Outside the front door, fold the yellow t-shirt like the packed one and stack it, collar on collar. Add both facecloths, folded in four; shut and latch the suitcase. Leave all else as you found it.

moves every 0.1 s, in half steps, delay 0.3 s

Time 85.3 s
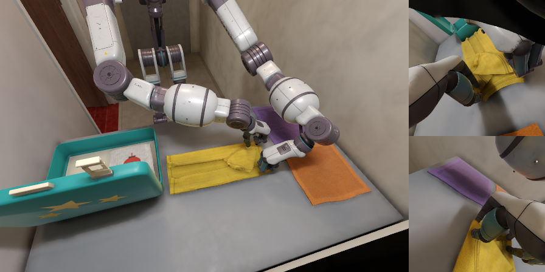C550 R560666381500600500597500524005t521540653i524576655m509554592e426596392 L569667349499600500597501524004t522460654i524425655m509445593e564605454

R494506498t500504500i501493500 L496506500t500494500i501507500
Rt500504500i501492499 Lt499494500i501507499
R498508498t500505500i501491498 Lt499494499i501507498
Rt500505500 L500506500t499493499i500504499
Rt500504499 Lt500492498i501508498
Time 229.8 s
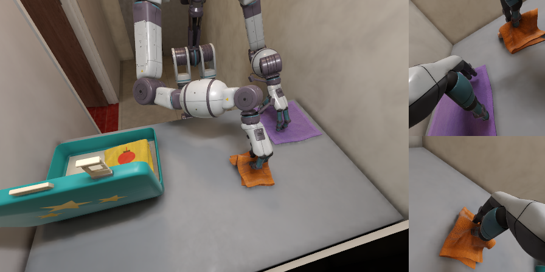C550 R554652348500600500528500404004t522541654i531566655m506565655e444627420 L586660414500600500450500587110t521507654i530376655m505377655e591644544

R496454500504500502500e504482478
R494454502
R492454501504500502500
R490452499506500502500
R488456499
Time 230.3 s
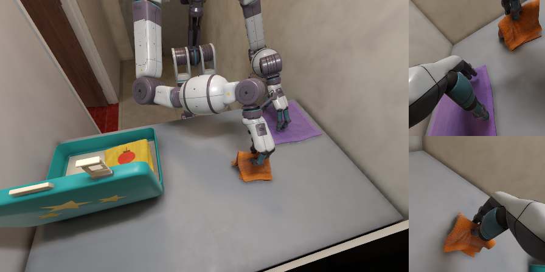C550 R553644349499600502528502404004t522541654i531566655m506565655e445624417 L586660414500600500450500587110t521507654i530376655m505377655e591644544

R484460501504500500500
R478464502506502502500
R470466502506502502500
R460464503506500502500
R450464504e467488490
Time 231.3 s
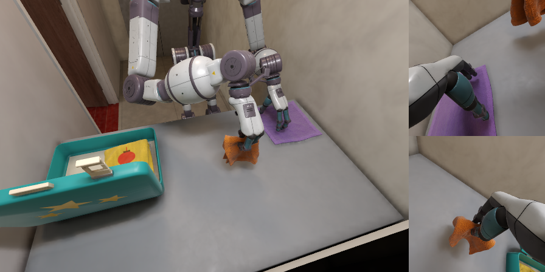C550 R535622350498599510526510404004t522541654i531565655m506565654e435618411 L586660414500600500450500587110t521507654i530376655m505377655e591644544

R409476505508500503500
R409480505508500503500
R415484506506502502500
R448492504504502502500
R482498501
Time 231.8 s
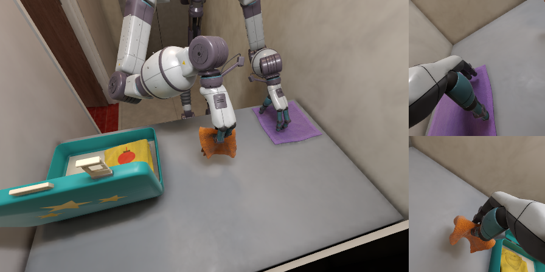C550 R511615352496599515526516405004t522541654i531565655m506565654e419617413 L586660414500600500450500587110t521507654i530376655m505377655e591644544

hold
hold
hold
hold
R498498500
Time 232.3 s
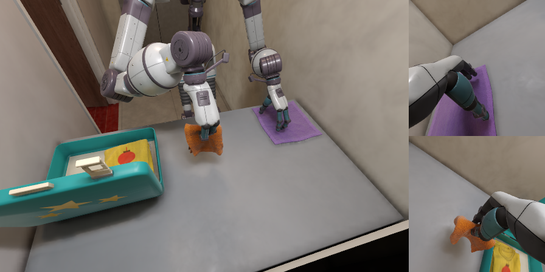C550 R505614353495598517525518405004t522541654i531565655m506565654e414616414 L586660414500600500450500587110t521507654i530376655m505377655e591644544

hold
hold
hold
hold
hold
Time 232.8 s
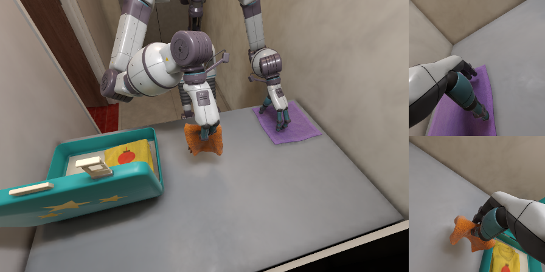C550 R505614353495598517525518405004t522541654i531565655m506565654e414616414 L586660414500600500450500587110t521507654i530376655m505377655e591644544

hold
hold
hold
hold
hold
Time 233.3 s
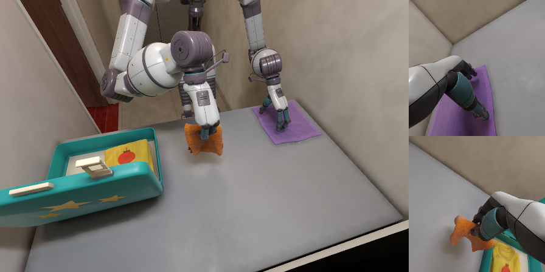C550 R505614353495598517525518405004t522541654i531565655m506565654e414616414 L586660414500600500450500587110t521507654i530376655m505377655e591644544

hold
hold
R484498501
R468496502502500500500
R458494503e461490507
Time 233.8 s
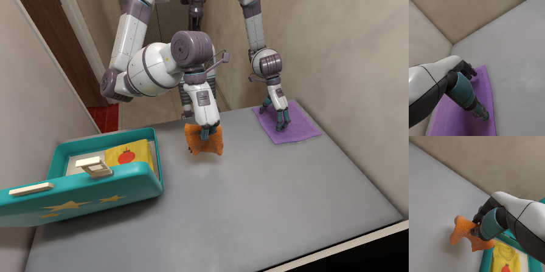C550 R505614353495598517525518405004t522541654i531565655m506565654e414616414 L586660414500600500450500587110t521507654i530376655m505377655e591644544

R456496503e448478502
R454494501502500500500e436466501
R450494500e439472506
R446492502502500500500e447482514
R442498504
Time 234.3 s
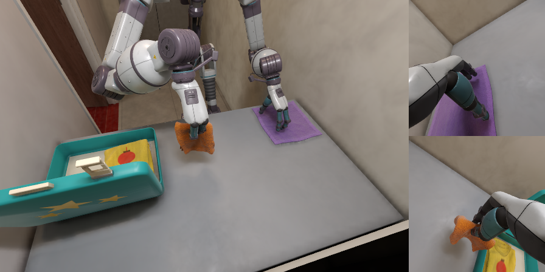C550 R494613353495598518525519405004t522541654i531565655m506565654e403612416 L586660414500600500450500587110t521507654i530376655m505377655e591644544

R440492502502502500500
R436496501
R434496501
R430496501504500502500
R428498501
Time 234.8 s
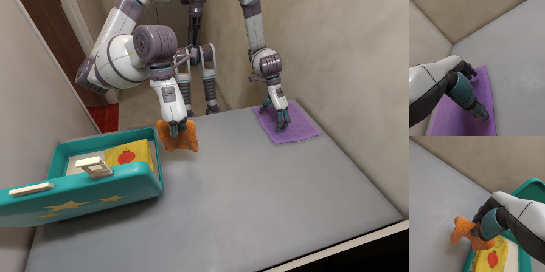C550 R478611354495598519524520405004t522541654i531565655m506565654e389608421 L586660414500600500450500587110t521507654i530376655m505377655e591644544

R426498499
R424500498
R420500500502502500500
R420500500
R418500498
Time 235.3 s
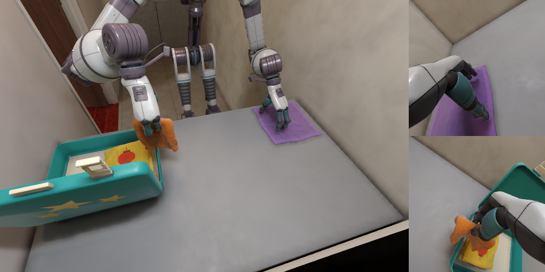C550 R459611354495598520524521405004t522541654i531565655m506565654e373602430 L586660414500600500450500587110t521507654i530376655m505377655e591644544

R418500498
R418500498
R418500498
R418500496
R418500496502500502500
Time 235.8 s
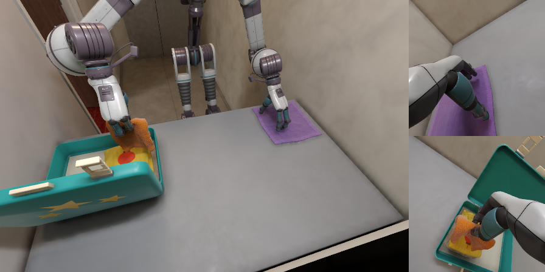C550 R439611354495598521523522405004t522541654i531565655m506565654e361596440 L586660414500600500450500587110t521507654i530376655m505377655e591644544

R418500494e473486538
R420500494
R422502494502502500500
R420502492
R417504490502500502500
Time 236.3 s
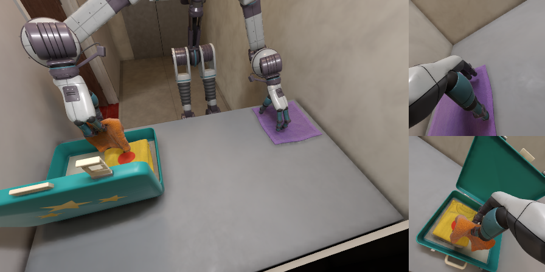C550 R415611353495597522523522405004t522541654i531565655m506565654e349590453 L586660414500600500450500587110t521507654i530376655m505377655e591644544

R417506488502500502500
R421510488i498483493
R433514489502500502500
R444516492
R460522493502500502500
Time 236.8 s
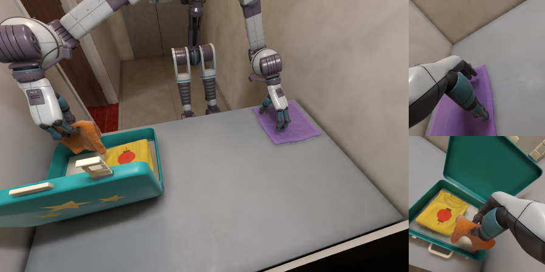C550 R393612350495597523523524406004t522541654i531565655m506565654e346588461 L586660414500600500450500587110t521507654i530376655m505377655e591644544

R474532496i499482493
R484544499502500502500
R490554499504500502500
R496552502506500502500t502530489m501491496
R498544506506500502500
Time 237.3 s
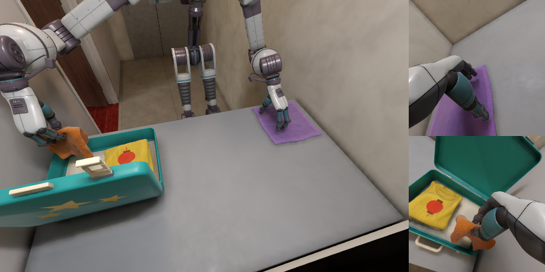C550 R383620348494597525523525406003t522540654i532564655m506564654e346590463 L586660414500600500450500587110t521507654i530376655m505377655e591644544

R497538508506500500500
R497534508506500500500m500492496
R498520506
R500506502
hold
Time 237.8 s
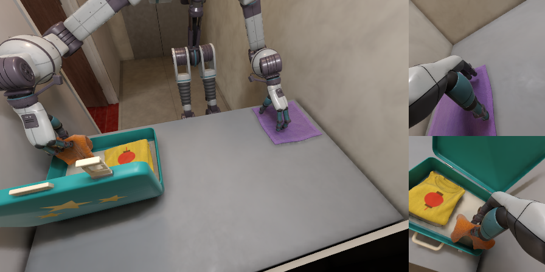C550 R382632350493595530522531408003t523540654i533564655m507564654e347592464 L586660414500600500450500587110t521507654i530376655m505377655e591644544

hold
R500500500
hold
hold
hold
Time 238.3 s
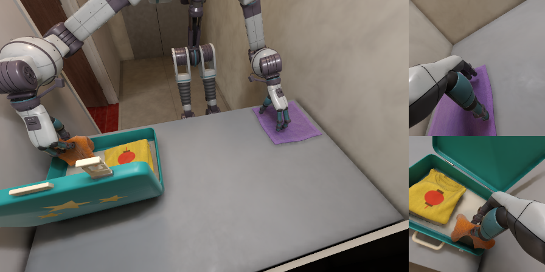C550 R382632350493595530522531408003t523540654i533564655m506564654e347592464 L586660414500600500450500587110t521507654i530376655m505377655e591644544

hold
hold
hold
hold
hold
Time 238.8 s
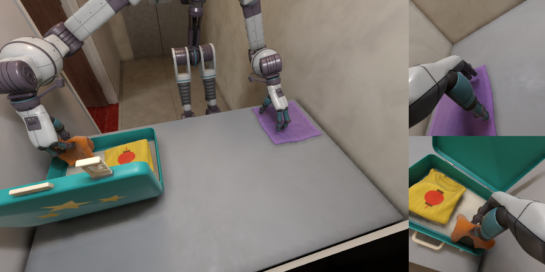C550 R382632350493595530522531408003t523540654i533564655m506564654e347592464 L586660414500600500450500587110t521507654i530376655m505377655e591644544

hold
hold
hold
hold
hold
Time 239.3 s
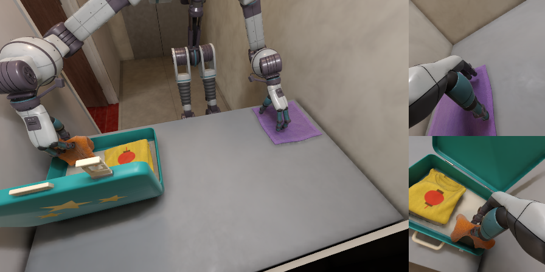C550 R382632350493595530522531408003t523540654i533564655m506564654e347592464 L586660414500600500450500587110t521507654i530376655m505377655e591644544

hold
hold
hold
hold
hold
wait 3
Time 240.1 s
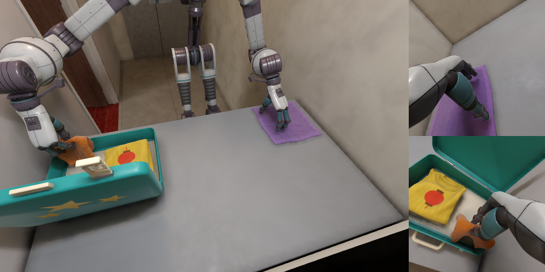C550 R382632350493595530522531408003t523540654i533564655m506564654e347592464 L586660414500600500450500587110t521507654i530376655m505377655e591644544

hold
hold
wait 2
R500506500502500500500
R500514498506500500500
R500518496506500502500
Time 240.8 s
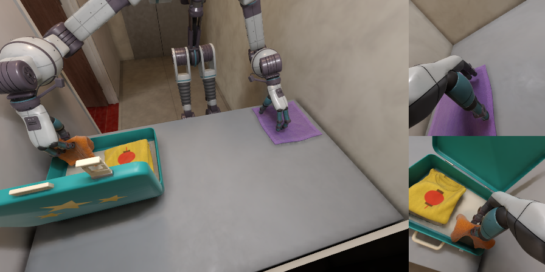C550 R382632350493595530522531408003t523540654i533564655m506564654e347592464 L586660414500600500450500587110t521507654i530376655m505377655e591644544

R500518496506498502500
R502518496506498502500
R502518494508500503500
R503518490
R503516486506500500500
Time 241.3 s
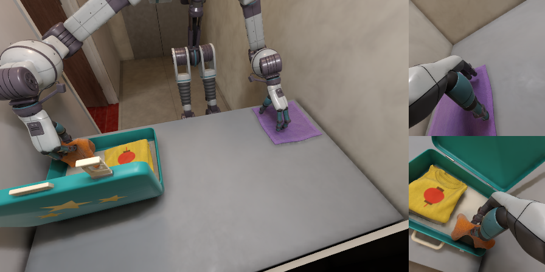C550 R382636350491593535522536409003t523540654i533564655m506564654e347592462 L586660414500600500450500587110t521507654i530376655m505377655e591644544

R505516482506500500500
R508516477506500502500
R508518475506500502500
R508516473506500500500
R508516475
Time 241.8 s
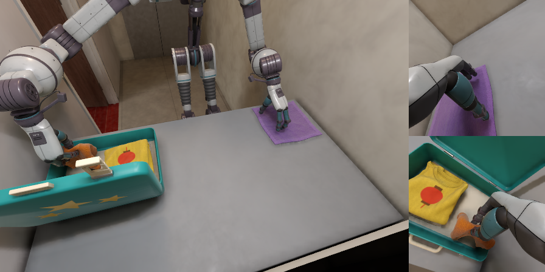C550 R383641347491591540522541411003t523540654i533564655m506564654e349591456 L586660414500600500450500587110t521507654i530376655m505377655e591644544

R508518477
R508520477
R506520476
R506520476500500502500
R508518475
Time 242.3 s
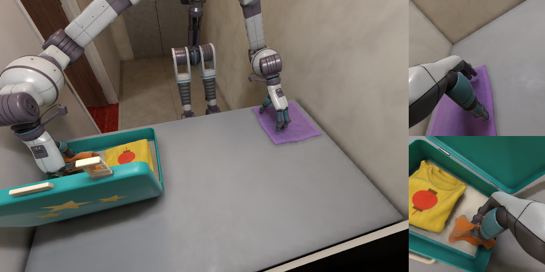C550 R385646339490590543521544413003t523540654i533564655m506564654e355594447 L586660414500600500450500587110t521507654i530376655m505377655e591644544

R508518477
R506518476498500500500
R506518476496500500500
R506518478494500500500
R508518478494500500500
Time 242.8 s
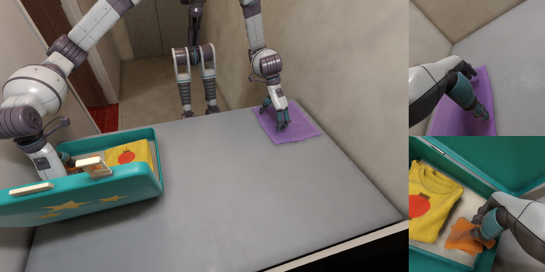C550 R386651333490590543521544413003t523540654i533564655m506564654e359596442 L586660414500600500450500587110t521507654i530376655m505377655e591644544

R505516480494500500500
R505514480494498498500
R505512482494498498500
R503512484494500500500
R503510486492500499500
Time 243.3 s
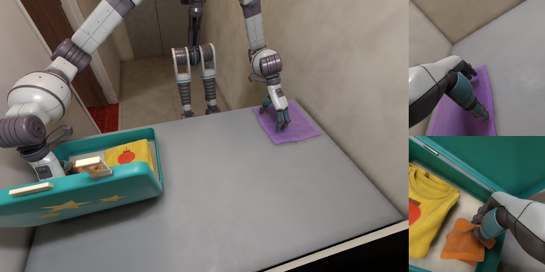C550 R388655327491592539521540411003t523540654i533564655m506564654e363599440 L586660414500600500450500587110t521507654i530376655m505377655e591644544

R503508488492500497500
R503506490492500497500
R503504490494500500500
R503504492494500500500
R502504496
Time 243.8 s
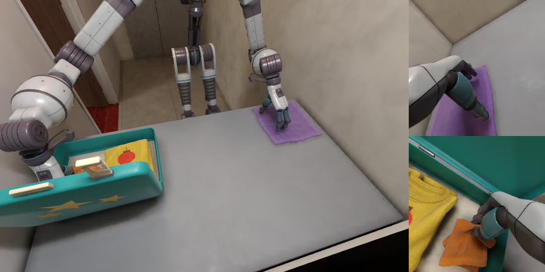C550 R389658323492594532522533408003t523540654i533564655m506564654e365601439 L586660414500600500450500587110t521507654i530376655m505377655e591644544

hold
hold
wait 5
R502500498496500500500
R502502494492500497500
R504504494490500497500
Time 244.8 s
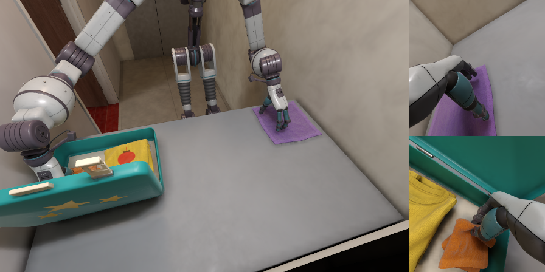C550 R389659322493595530522531408003t523540654i533564655m506564654e365602440 L586660414500600500450500587110t521507654i530376655m505377655e591644544

R505502492488500497500
R505502492486500497500
R505504492486500497500
R502502494488500497500
R500502494490500497500
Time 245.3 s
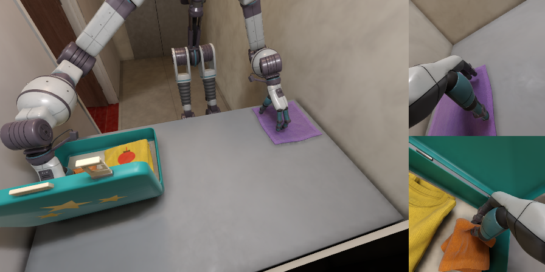C550 R391660319495598521523521405003t523541654i533564655m506564654e365604444 L586660414500600500450500587110t521507654i530376655m505377655e591644544

hold
hold
hold
hold
R500500500496500500500t501526491i496486494m500495497
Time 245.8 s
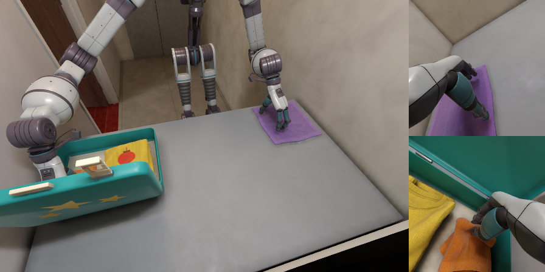C550 R391660318497599514523514404003t523541654i533564655m506564654e364606446 L586660414500600500450500587110t521507654i530376655m505377655e591644544

R500500500494502498500t500509497i497503499m500508500
R500500502492502497500t499489499i498522500m500523500
R500498502490500497500t500481500i499524500
R500498502488500497500t500477500i499522499m500524499
R500496502486500497500t500487500i499513499m500511500
R500492500486500497500t500496500i500505499m500512500
